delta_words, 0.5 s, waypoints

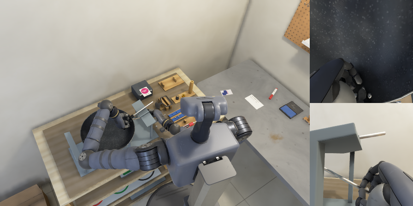R -31 1386 980, -80 55 24, -19 -61 77, 0, tips 17 42 105, 19 56 107, 7 45 63, -11 43 56, -22 42 51. L -131 1311 895, 71 53 46, 13 -75 65, 4, tips 18 -33 106, 18 -61 108, 6 -43 74, -10 -40 66, -22 -39 60. Base. Camera 1478, 1 78 62, 100 -2 0

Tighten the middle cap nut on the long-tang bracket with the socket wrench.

R down 1 tipaway 1 cw 1 tipleft 1t504523484i509470469r501499499l500500500 L right 1 open 1t500500500i500500500m500500500r500500500l500499499 B500500500
